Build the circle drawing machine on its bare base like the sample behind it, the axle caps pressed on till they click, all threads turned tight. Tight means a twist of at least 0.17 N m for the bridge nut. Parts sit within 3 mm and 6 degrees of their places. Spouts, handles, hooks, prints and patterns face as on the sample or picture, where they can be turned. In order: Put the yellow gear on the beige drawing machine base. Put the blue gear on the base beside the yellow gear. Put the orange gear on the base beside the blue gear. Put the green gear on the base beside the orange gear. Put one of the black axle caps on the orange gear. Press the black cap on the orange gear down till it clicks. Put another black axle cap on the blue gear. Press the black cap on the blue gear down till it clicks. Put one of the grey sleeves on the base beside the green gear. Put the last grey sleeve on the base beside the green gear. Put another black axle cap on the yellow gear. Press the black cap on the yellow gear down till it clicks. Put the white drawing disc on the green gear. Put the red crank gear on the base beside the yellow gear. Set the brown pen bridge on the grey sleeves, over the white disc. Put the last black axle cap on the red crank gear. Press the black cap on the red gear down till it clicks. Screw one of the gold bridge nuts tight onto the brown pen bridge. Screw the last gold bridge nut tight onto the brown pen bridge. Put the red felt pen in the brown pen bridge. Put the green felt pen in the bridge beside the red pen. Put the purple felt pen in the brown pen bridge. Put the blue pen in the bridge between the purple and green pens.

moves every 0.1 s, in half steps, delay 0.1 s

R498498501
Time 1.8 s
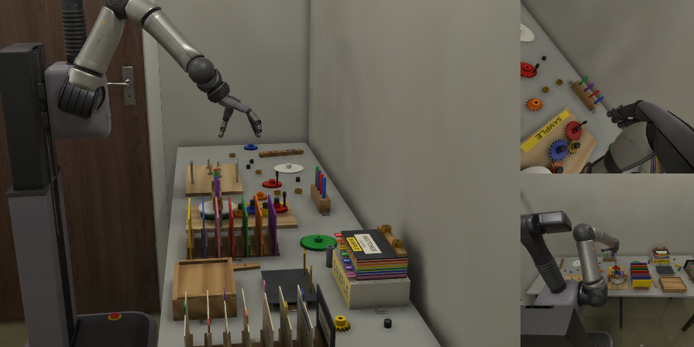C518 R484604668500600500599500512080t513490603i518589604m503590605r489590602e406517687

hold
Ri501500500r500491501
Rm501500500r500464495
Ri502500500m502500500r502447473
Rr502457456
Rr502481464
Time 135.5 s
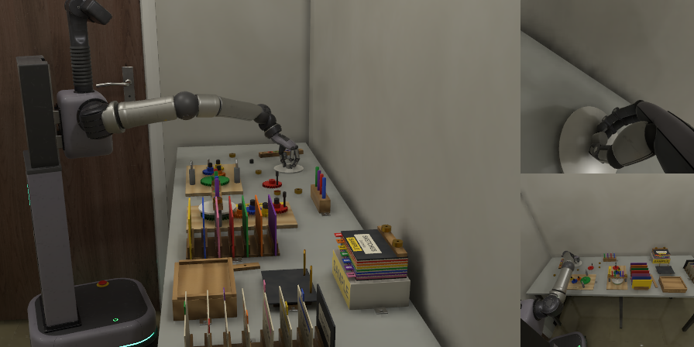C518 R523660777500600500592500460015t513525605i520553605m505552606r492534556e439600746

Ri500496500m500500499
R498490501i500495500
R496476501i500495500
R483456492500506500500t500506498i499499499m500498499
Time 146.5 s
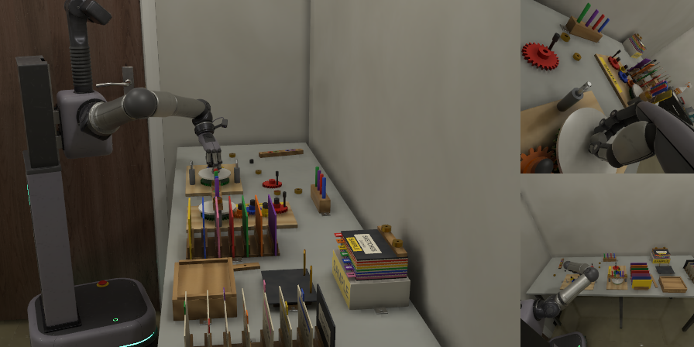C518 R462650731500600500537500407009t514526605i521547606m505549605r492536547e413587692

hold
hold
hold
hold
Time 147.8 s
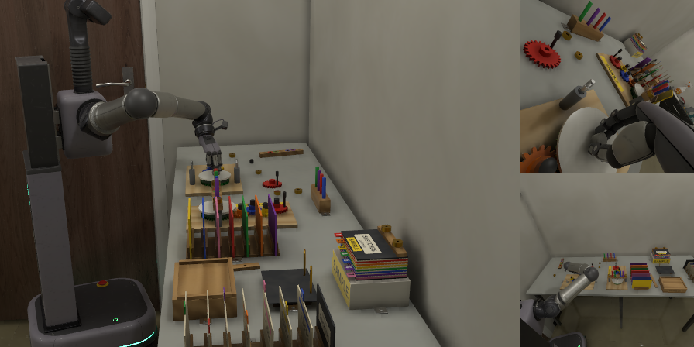C518 R462651732500600500537500407013t514525605i520549606m506551605r492536547e413587692

R502462503500502500500t500496500i500504500m500504500
R518440502500508500500t500489500i500513500m500512500r500499504
R540428503500516500500t499492500i500513500
R572430504500528500500i500509500r500499505
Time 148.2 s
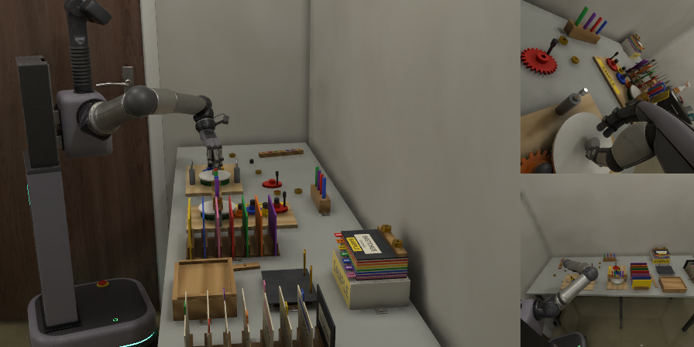C518 R463644732500600500535500406028t514517605i520558606m506559605r492535549e413586693

R596442504498538501500r500499505
R613464505497544499500
R619484506499548498500
R621506507499548498500r500500501
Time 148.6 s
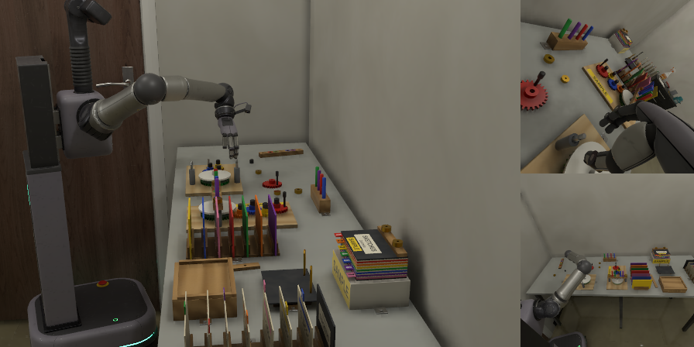C518 R478636732499600499515499401037t513514605i520564606m505564605r492534554e419579703

R620518505501548497500
R609526506501542497500
R594526506501536497500
R579526504499530498500
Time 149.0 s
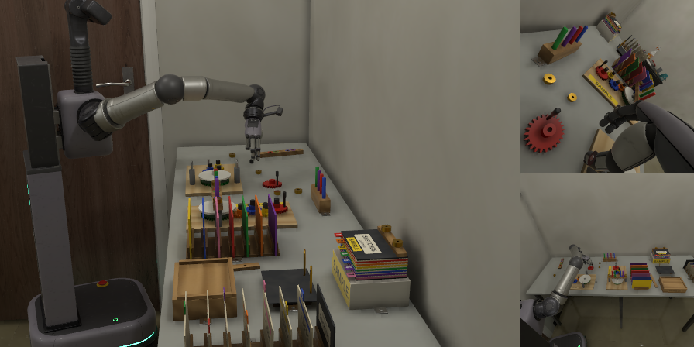C518 R497639733499600500489500401037t513514605i520564606m505564605r492534555e431582723

R559530502499524498500
R542536502499518498500
R524530501
hold
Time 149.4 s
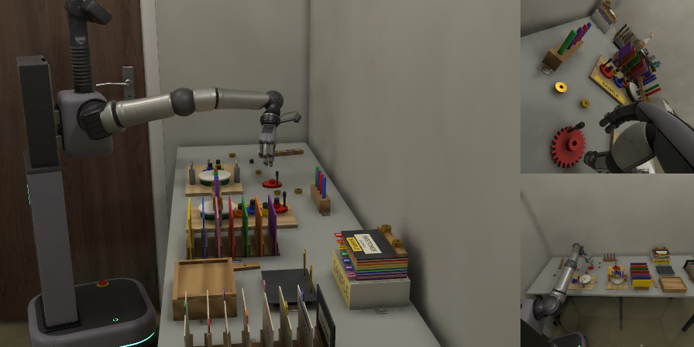C518 R507644733499600500476499403037t513514605i520564606m505564605r492534555e438596740

hold
hold
hold
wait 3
R496496501
